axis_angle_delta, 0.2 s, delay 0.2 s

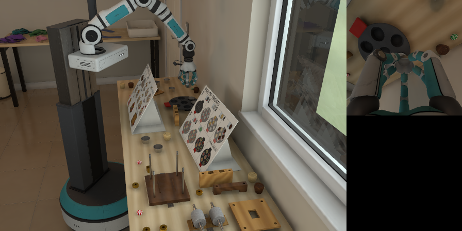R 509 378 979, 0 0 -100, 83 56 0, 42, tips 0 -29 146, 28 -9 146, 17 23 146, -17 24 146, -27 -9 146. Base. Camera 1280 -1492 1773, -38 80 -46, 91 42 0

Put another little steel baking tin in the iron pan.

position: 3.7 -9.5 -1.5; rotation: -1.00 -0.08 -0.04 0.4; gripper: 2.7; thumb: 0.0 0.4 -0.2; index: -0.5 0.2 -0.2; middle: -0.4 -0.5 -0.2; ring: 0.3 -0.4 -0.2; little: 0.5 0.2 -0.2
base: 0.0 0.0 0.0
